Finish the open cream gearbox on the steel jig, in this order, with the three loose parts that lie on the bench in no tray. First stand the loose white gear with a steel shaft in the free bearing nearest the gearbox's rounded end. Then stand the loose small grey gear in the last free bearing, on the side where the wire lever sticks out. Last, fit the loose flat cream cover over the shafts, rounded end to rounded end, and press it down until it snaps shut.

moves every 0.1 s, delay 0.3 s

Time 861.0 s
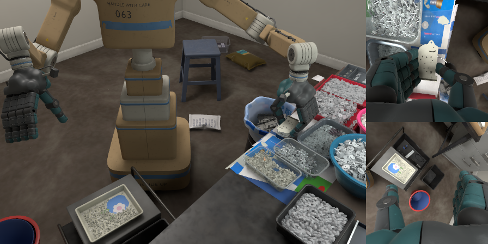C539 R392646426522587457475462411156t500404681i543593684m514593684r486593684l457593684e359635520 L605671458505599486425513565037t500532680i543470683m514470683r486470683l457470683e586615550

hold
hold
hold
L500498501
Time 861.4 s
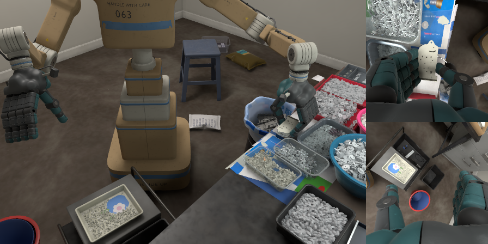C539 R392646426522587457475462411156t500404681i543593684m514593684r486593684l457593684e359635520 L605671459505599486425513565037t500532680i543470683m514470683r486470683l457470683e586615550

hold
L499499501
hold
hold
hold
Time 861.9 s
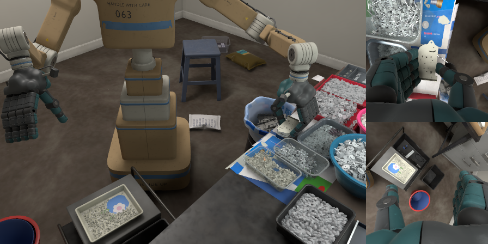C539 R392646426522587457475462411156t500404681i543593684m514593684r486593684l457593684e359635520 L606672458505599486425513565037t500532680i543470683m514470683r486470683l457470683e586615549

hold
hold
hold
hold
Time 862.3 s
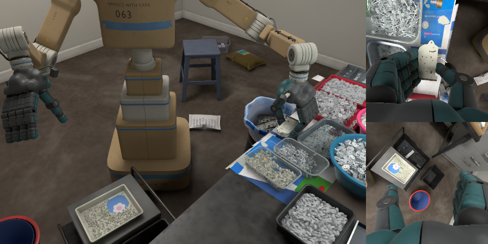C539 R392646426522587457475462411156t500404681i543593684m514593684r486593684l457593684e359635520 L605672458505599486425513565037t500532680i543470683m514470683r486470683l457470683e586616549

hold
hold
L499499502
hold
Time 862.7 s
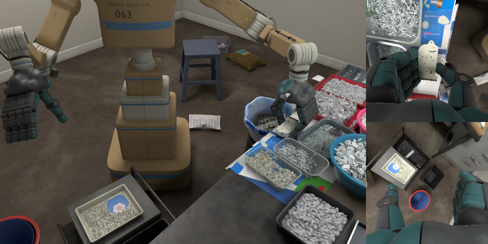C539 R392646426522587457475462411156t500404681i543593684m514593684r486593684l457593684e359635520 L605672458505599486425513565037t500532680i543470683m514470683r486470683l457470683e586616549

hold
hold
hold
hold
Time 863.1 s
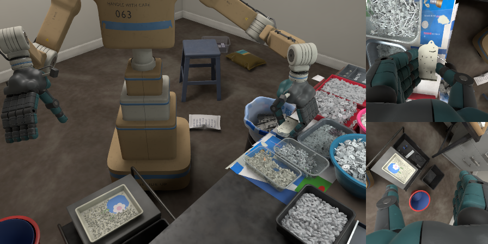C539 R392646426522587457475462411156t500404681i543593684m514593684r486593684l457593684e359635520 L605672459505599486425513565037t500532680i543470683m514470683r486470683l457470683e586616550

hold
hold
hold
L499498501
L499499501
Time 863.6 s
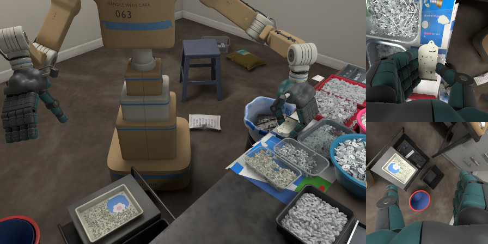C539 R392646426522587457475462411156t500404681i543593684m514593684r486593684l457593684e359635520 L605672459505599486425513565037t500532680i543470683m514470683r486470683l457470683e586616550

hold
L499499501
Lt500493499i500506498l500503499
hold
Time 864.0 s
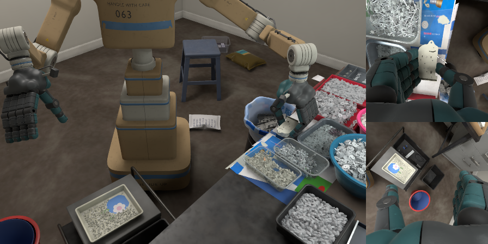C539 R392646426522587457475462411156t500404681i543593684m514593684r486593684l457593684e359635520 L605672459505599486425513565037t500532680i543470683m514470683r486470683l457470683e586616550

hold
hold
hold
hold
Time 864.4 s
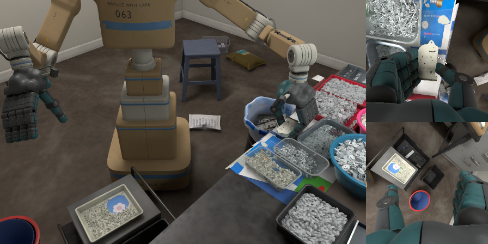C539 R392646426522587457475462411156t500404681i543593684m514593684r486593684l457593684e359635520 L605673458505599486425513565036t500532680i543470683m514470683r486470683l457470683e586616550

hold
hold
Lt500494499
Lt500497500i500502500m500501500r500501500l500501500
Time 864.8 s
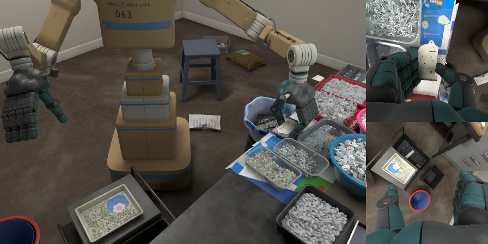C539 R392646426522587457475462411156t500404681i543593684m514593684r486593684l457593684e359635520 L605673458505599486425513565036t500532680i543470683m514470683r486470683l457470683e586616550

Lt500501500i500499500m500499500r500499500l500499500
hold
Lt500502500i500498500m500498500r500498500l500498500
Lt500502500i500498500m500498500r500498500l500498500
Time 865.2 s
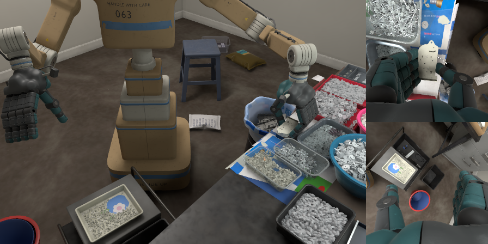C539 R392646426522587457475462411156t500404681i543593684m514593684r486593684l457593684e359635520 L605673458505599486425513565037t500532680i543470683m514470683r486470683l457470683e586616550

Lt500504500i500496500m500496500r500496500l500496500
Lt500507500i500495500m500495500r500494500l500495500
Li500495500m500495500l500495500
Lt500505500
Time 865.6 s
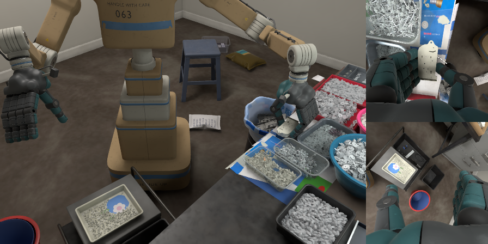C539 R392646426522587457475462411156t500404681i543593684m514593684r486593684l457593684e359635520 L605673458505599486425513565041t500534680i543467683m514467683r486467683l457467683e586616550

hold
hold
hold
hold
hold
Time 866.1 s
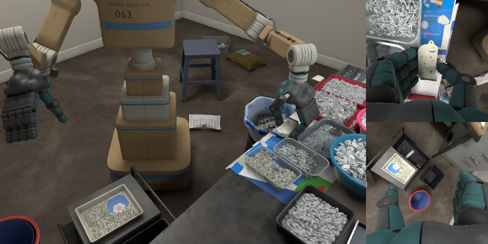C539 R392646426522587457475462411156t500404681i543593684m514593684r486593684l457593684e359635520 L605673458505599486425513565053t500541680i543462684m514462684r486462684l457462684e586616550

L499498502
hold
hold
L499497502
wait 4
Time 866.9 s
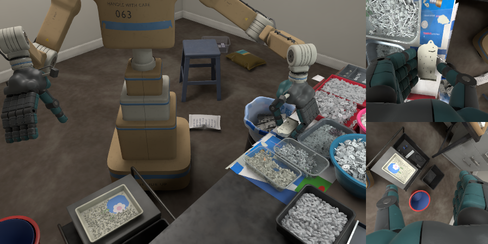C539 R392646426522587457475462411156t500404681i543593684m514593684r486593684l457593684e359635520 L605673459505599486425513565053t500541680i543462684m514462684r486462684l457462684e586616550

hold
L499496501
L499493501
L499489501
L499486501
L499483501
L500481501
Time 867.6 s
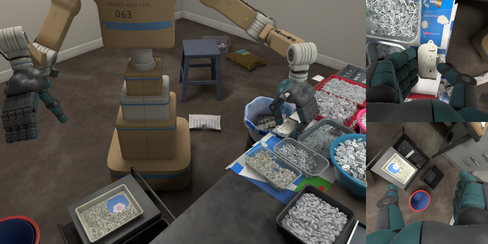C539 R392646426522587457475462411156t500404681i543593684m514593684r486593684l457593684e359635520 L605672459505599486425513565053t500541680i543462684m514462684r486462684l457462684e586616550

L500481501
L499483501
L499489501
hold
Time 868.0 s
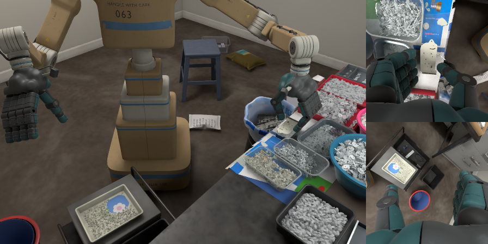C539 R392646426522587457475462411156t500404681i543593684m514593684r486593684l457593684e359635520 L605665459505599486425513565053t500541680i543462684m514462684r486462684l457462684e588612550

hold
hold
hold
L498497501500507499500t500495500i500505500m500505500r500505500l500505500
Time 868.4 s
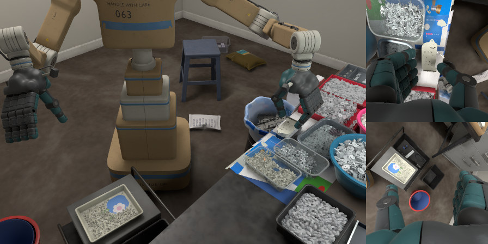C539 R392646426522587457475462411156t500404681i543593684m514593684r486593684l457593684e359635520 L605662459505599486425513565053t500541680i543462684m514462684r486462684l457462684e589610549

L498497500501514499500
L498497500502517499500i500505500m500505500r500505500l500505500
L497497499502518499500i500501500m500501500r500501500l500501500
L498497499501518499500t500489498i500504499m500504499r500504499l500504499
L498497500501518499500t500498500i500501500m500501500r500501500l500501500
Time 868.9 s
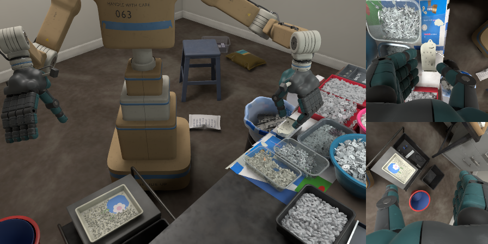C539 R392646426522587457475462411156t500404681i543593684m514593684r486593684l457593684e359635520 L605662458504599486433513573048t500539680i543465684m514465684r486465684l457465684e588610549

L498497500502518499500t500492498i500504499m500504499r500504499l500504499
L498497499502518499500t500502500i500500501m500500501r500500501l500500501
L498497499502518499500t500503501
L497497500501518499500
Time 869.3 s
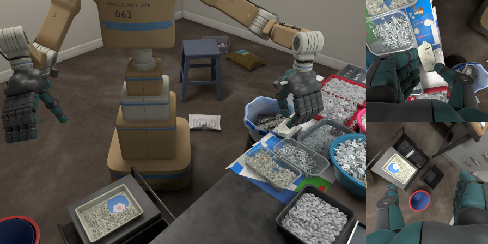C539 R392646426522587457475462411156t500404681i543593684m514593684r486593684l457593684e359635520 L604661458502599488456512589039t500533680i543468683m514468683r486468683l457468683e588610547

L497498500501518499500
L498499499502518498500
L498499499502518498500
L497498499502518499500
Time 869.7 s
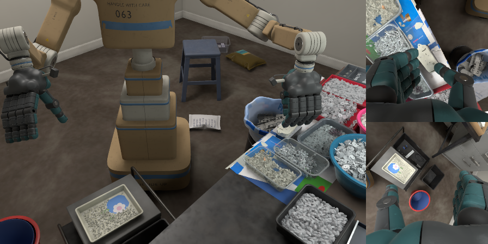C539 R392646426522587457475462411156t500404681i543593684m514593684r486593684l457593684e359635520 L604661457500600490482510598040t500534680i543468684m514468684r486468684l457468684e586610544

L497498500502518499500
L497499499501518499500
L498499499501518499500
L498499500502518499500
